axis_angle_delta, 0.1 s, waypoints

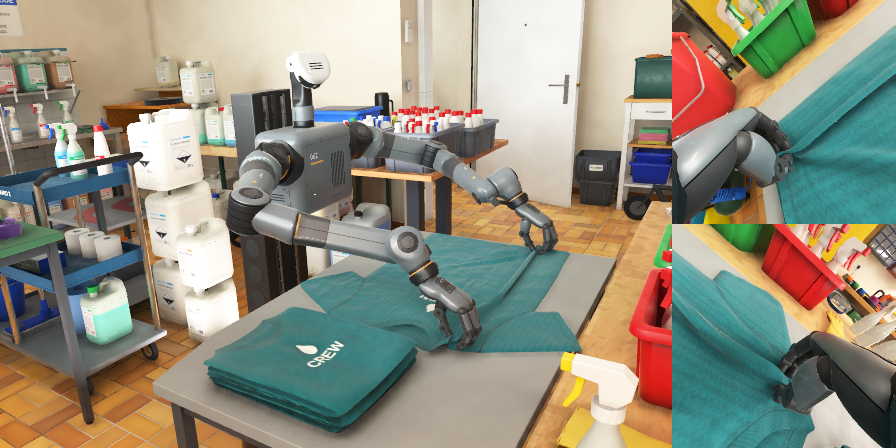R 673 -333 16, 2 0 -100, 100 0 2, 20, tips 18 33 121, 25 67 123, 6 71 123, -15 69 121. L 672 258 16, 1 0 -100, -100 0 -1, 8, tips 18 -42 119, 25 -63 123, 6 -69 123, -15 -69 121. Base. Camera 1086 -1320 597, -55 78 -29, 82 57 -6

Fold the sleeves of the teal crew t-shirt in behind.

right position: 0.0 0.0 -0.2; rotation: -0.03 0.97 -0.24 0.9; gripper: 4.4; thumb: -0.1 -1.8 0.2; index: 0.1 0.9 0.1; middle: 0.0 0.5 0.2; ring: -0.1 0.7 0.0
left position: 0.0 0.0 -0.1; rotation: 0.18 0.96 0.23 0.6; gripper: 4.5; thumb: -0.2 2.8 0.5; index: 0.2 -1.4 0.2; middle: 0.0 -0.7 0.2; ring: -0.1 -0.7 0.0
